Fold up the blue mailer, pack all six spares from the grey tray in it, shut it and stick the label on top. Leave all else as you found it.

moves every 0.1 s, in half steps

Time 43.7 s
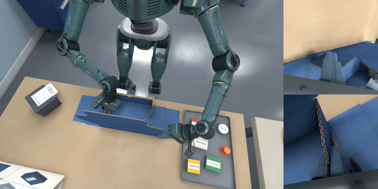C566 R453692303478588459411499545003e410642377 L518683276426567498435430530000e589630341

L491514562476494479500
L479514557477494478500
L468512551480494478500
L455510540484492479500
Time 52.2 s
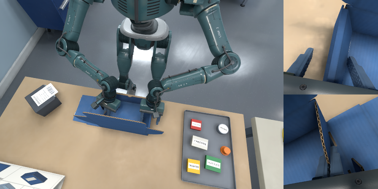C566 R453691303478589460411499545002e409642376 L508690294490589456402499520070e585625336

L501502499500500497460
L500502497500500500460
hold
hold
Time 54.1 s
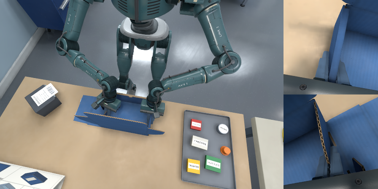C566 R453691303479589459410499545002e410642376 L509690293491589455402500520009e585625336

L494546503
L494550503
hold
L496548501
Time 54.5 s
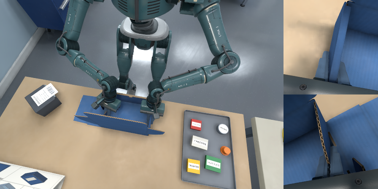C566 R453691303479589459410499545002e410642376 L509691293491590456402500520009e584625336

hold
hold
hold
R496516501497502500515 L494536500
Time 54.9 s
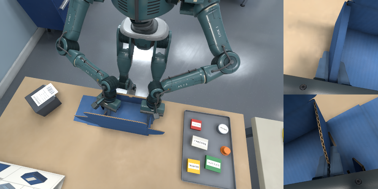C566 R453691303479589459410499545002e410642376 L509691294491590457402500520009e584625336

R497508503497502500510 L494526500
R498496504 L494514500
R504480510 L494506500
R509454519 L494504500
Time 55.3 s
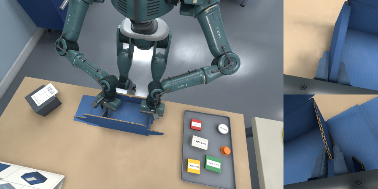C566 R453690304479589459411499545012e409642377 L509691294491590457402500521009e584625336

R514434528
R515426532e488484492 L497504500
R511432533e485482492 L497504500
R493444525502492493500
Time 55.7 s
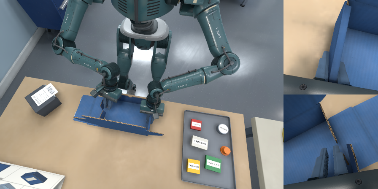C566 R456675311479588458411500545012e406639376 L508691294491590457402500521009e584625336

R475458517505484488500
R456472510505478482500
R444480507505476479500
R439482507507474478500
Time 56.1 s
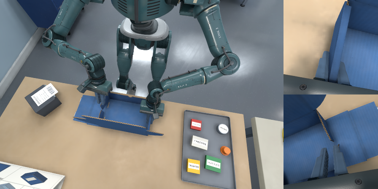C566 R448668314495591459406510532012e394634383 L508691294491590457402500521009e584625336

R439482507507472478500
R439482507505472476500
R443484506505474479500
R462490502504484486500
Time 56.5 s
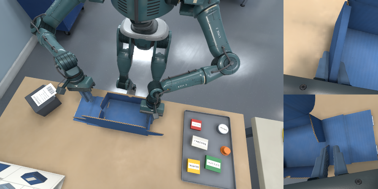C566 R436664315518592464404524514012e382628395 L508691294491590457402500521009e584625336

hold
R499502501
hold
R493504501501500499488 L499504499496500501490
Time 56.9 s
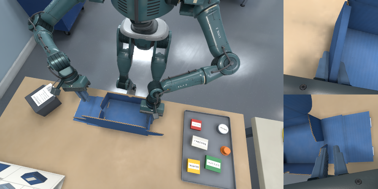C566 R434664316521591465404526511012e381627396 L508691294491590457402500521009e584625336

R459514505505498490500 L499502499
R423524510509496481500 L499500499
R400528515511496476500 L499498499
R400528515511496474500 L500496500500498503500
